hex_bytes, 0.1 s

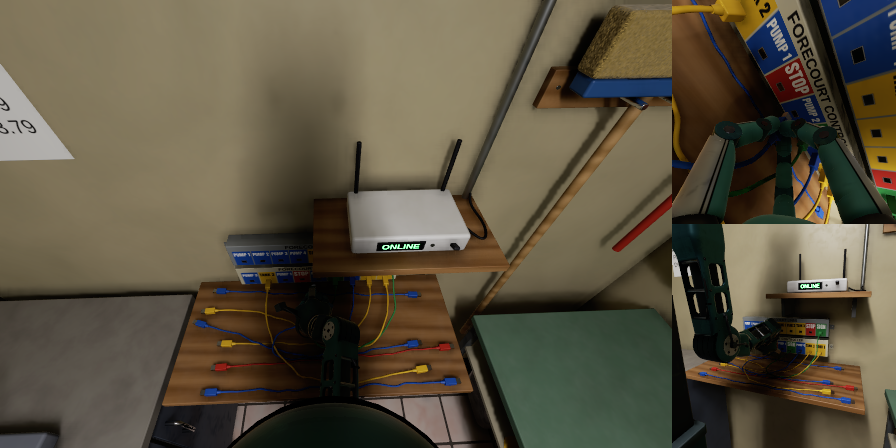R -67 756 430, -8 48 88, 83 -45 32, 6, tips 0 -14 151, 2 1 150, -14 8 151. Base. Camera 1733, 0 73 68, 100 0 0

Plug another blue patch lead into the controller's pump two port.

7D78138127E47EE824FFF80080080080C7FF801800800800800800800
